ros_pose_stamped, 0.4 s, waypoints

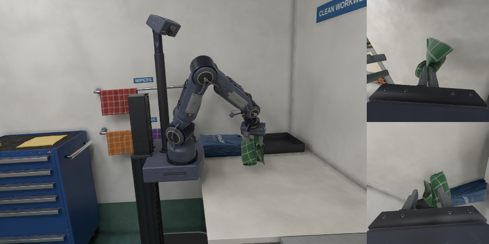R 433 -125 1025, 21 46 -86, -90 44 2, 51. L 454 9 1011, 11 -34 -93, 26 92 -30, 3. Base. Camera 119 -1312 1420, -3 97 -22, 100 2 -7
right_pose: {position: {x: 0.4330, y: -0.1254, z: 1.0251}, orientation: {x: -0.508, y: 0.821, z: 0.146, w: 0.218}}
right_gripper: {position: 0.0513}
left_pose: {position: {x: 0.4538, y: 0.0093, z: 1.0115}, orientation: {x: 0.121, y: 0.976, z: -0.164, w: 0.079}}
left_gripper: {position: 0.0027}
base: {forward: 0.0000, left: 0.0000, turn_left: 0.000}

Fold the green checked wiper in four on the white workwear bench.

right_pose: {position: {x: 0.4331, y: -0.1255, z: 1.0250}, orientation: {x: -0.508, y: 0.821, z: 0.145, w: 0.218}}
left_pose: {position: {x: 0.4539, y: 0.0092, z: 1.0115}, orientation: {x: 0.121, y: 0.976, z: -0.164, w: 0.079}}
left_gripper: {position: 0.0003}
base: {forward: -0.0002, left: 0.0001, turn_left: 0.000}
